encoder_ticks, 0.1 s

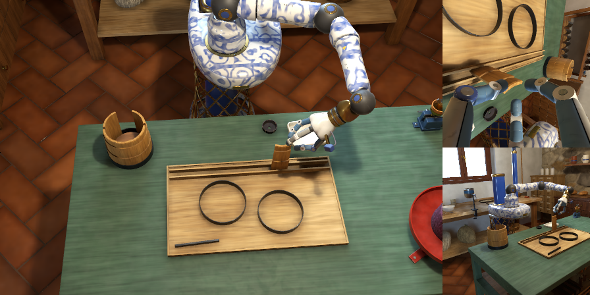R joints -77 86 -82 77 38 84 128, 503 177 195, 4 -72 -69, -54 -60 60, 29, tips 0 -22 146, 20 11 147, -20 11 147. Torso joints 582. Base. Camera 1311 -118 1442, -54 4 -84, 8 100 0
1175,3027,1109,2921,2477,3003,3499,29,0,-22,146,20,11,147,-20,11,147,582,0,0,2048

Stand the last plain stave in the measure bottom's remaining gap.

1174,3040,1123,2949,2487,2971,3494,30,0,-22,146,20,11,147,-20,11,147,582,0,0,2048
